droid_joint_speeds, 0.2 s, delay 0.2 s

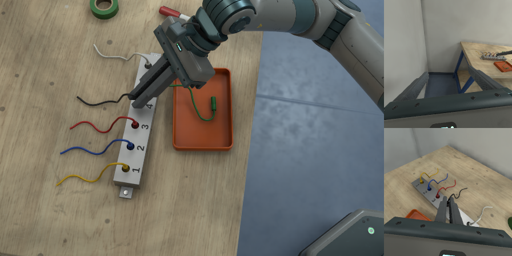R joints -39 55 75 119 -105 83 3, 388 -702 63, 69 -11 -71, -17 -99 -1, 9. L joints 154 27 -145 134 164 12 169, 540 2 233, 50 -71 -50, -69 -67 27, 128. Torso joints 559. Camera 574 -310 947, -25 -29 -92, -81 59 3

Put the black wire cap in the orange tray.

[-0.09, -0.24, 0.39, 0.43, 0.25, 0.38, 0.13, 1.00, 0.01, 0.00, 0.00, 0.00, 0.00, 0.00, 0.00, 0.00, -0.002]
